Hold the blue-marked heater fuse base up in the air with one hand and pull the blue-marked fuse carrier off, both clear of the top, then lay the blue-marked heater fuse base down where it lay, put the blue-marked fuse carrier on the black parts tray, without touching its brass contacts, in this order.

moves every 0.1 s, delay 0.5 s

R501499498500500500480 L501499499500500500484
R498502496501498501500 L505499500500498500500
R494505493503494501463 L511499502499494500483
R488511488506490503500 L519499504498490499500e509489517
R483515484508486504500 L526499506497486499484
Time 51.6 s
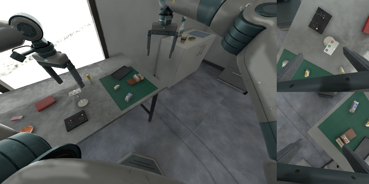C549 R533574397500600500403500523128e577519325 L407589346500600500403500523128e343537292

R479518481509483505500 L531499508497483498500
R477518480510481505500 L534499509497481498483
R476518479510481505500 L534500509497480498500
R476518479510481505500 L534500509496480498500
R477518480510481506500 L534499509496481498500e521478524
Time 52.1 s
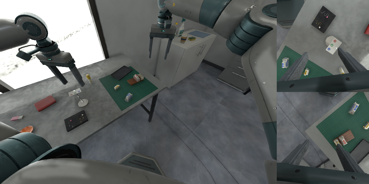C549 R529578394497600506401497513087e584520324 L412589348501600498401501513079e346533297

R477518480510481506500 L533499509497481498500
R477518480510481506500 L533499509497481498500
R477517479510481505500 L533499508497480498500
R477517479510481505500 L533499509497480497500
R476518479510481505500 L533499509497481498500
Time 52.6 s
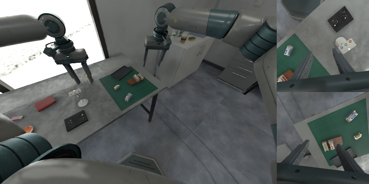C549 R518587386487597519402490482087e595524321 L427590352505600492402503482062e354524308

R476518479510481505500 L533500509497481498500
R477519479510481505500 L534499509496481498500
R476520478510481505500 L534499509496480497500e522489518
R475523477510481505500 L534499509497480497500
R475527476510481506500 L534499510497480498500
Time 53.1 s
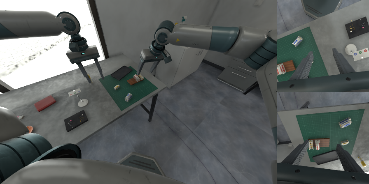C549 R507595377473592528413489453087e602532320 L441590357510599489412504453062e364517317

R475531476510481506500 L534500510497481498500
R476537477510481505500 L534500510497481498500
R477543478509483504500 L533500509497482498500
R480541481507486504500e497535500 L527499508497485498500
R485533485505490503500e498529499 L521499506498489498500e516495509
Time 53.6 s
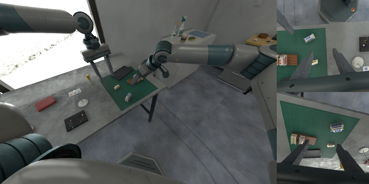C549 R496605368457585532431492428087e605543320 L456590361516598487430502428062e373512325

R492520490503494502500e499517499 L514499503499493499500
R497510494502497501500e500510499
Re501505499
hold
hold
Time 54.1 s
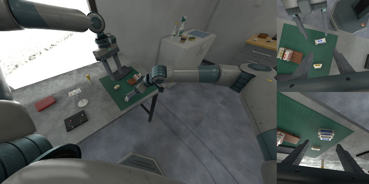C549 R486622360444577530451499413087e605559320 L469590366522597487451500413062e382509331

hold
hold
R501498498 L501498498
hold
L501498498
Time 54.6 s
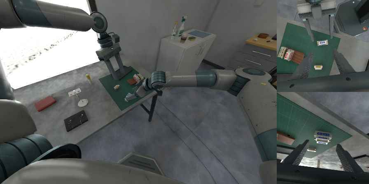C549 R485625359443577530453500411087e605562319 L471590366523597488453500412062e384508332

L501498498
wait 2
R501500499
R499509500
R496520502
R494527503
R494528504
R495524503
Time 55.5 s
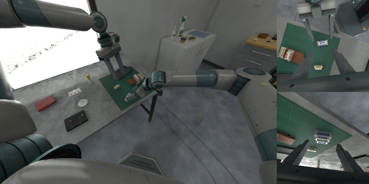C549 R485625359443577530453500411087e606562319 L471590366523597488453500412062e384508331

R497517502
R499509500
hold
hold
R500499499500500500460
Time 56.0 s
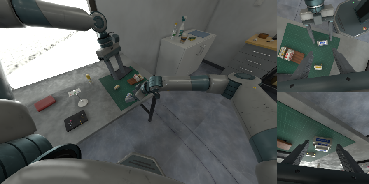C549 R483636360443577530454500411087e602569320 L471590366523597488453500412062e384508331

R500499499500500500460
R501499499500500500460
R501499499500500500490
R501499499500500500490
R501497499500500500490 L503501498
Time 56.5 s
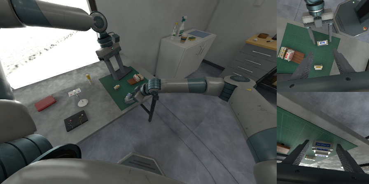C549 R483638361443577530453500411086e602571320 L471590366523597488453500412062e384508332

R501494499 L506504496
R500488499 L509508495
R500482499 L511510494
R500471499 L512511493
R501461499 L513512493
R501454499 L512511493500499500500
R501453498 L511509494
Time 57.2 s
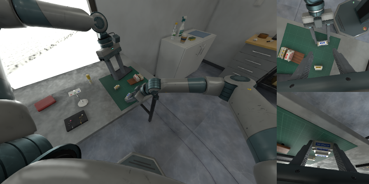C549 R483637361443577530454500411065e602570320 L472591365523597488453500412062e385508332

R500460498 L509507495
R500470498 L507505496
R500483499 L504502497501500499500
hold
hold
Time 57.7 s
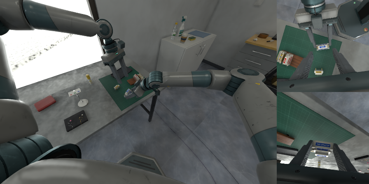C549 R482623361443577530453500411065e603559321 L477596363522597488454499411062e388509335

hold
L502507499
L503515499
L503519498e503517510
L503517498499500500500e502519510
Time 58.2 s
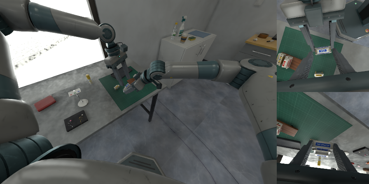C549 R482613361443577529454500411065e603553321 L479598362523597488454500411062e389509336

L502514498e502516508
L502511498e504510506
L502506498e503506504
R501498498
hold
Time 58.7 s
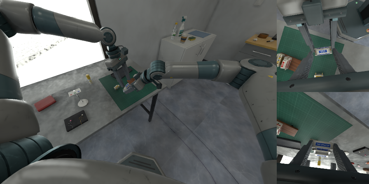C549 R482614361443577530454500411065e603553321 L480603362523597488454500411062e389514338

L500499499501500500460
L500499499500500500460
L501499499500500500460
L501499499500500500490
L501498499500500501490
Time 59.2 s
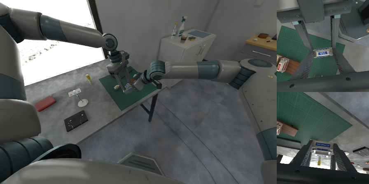C549 R482614361443577530454500411065e603554321 L480607362523596487454499411062e390516339

L501494499500500501490
L501490499
L501487499
L501484499
L500478500500500499500
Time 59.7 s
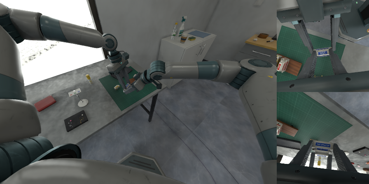C549 R483614361443577529454500411065e603554321 L480607362523596487454500411039e390516339

L498472501
L493474503
L490482503
L492490502
hold
